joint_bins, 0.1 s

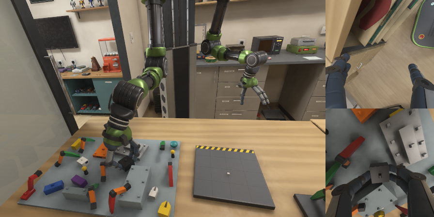R joints 38 3 95 -21 -66 -146, 417 -529 896, -2 3 -100, -35 94 4, 33, tips 0 -25 144, 12 25 146, -12 25 146. L joints 0 -25 117 0 -107 0, 330 221 868, 42 0 -91, -91 0 -42, 126, tips 0 75 145, 12 -74 147, -12 -74 147. Torso joints 743. Base. Camera 841 -559 1312, -80 35 -48, 44 89 -8

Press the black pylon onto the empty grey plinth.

128 128 128 128 128 128 37 128 128 128 128 128 128 128 128 128 128 128 128 128 128 128 255 128 128 128 128 128 128 128 128 128 128 128 128 128
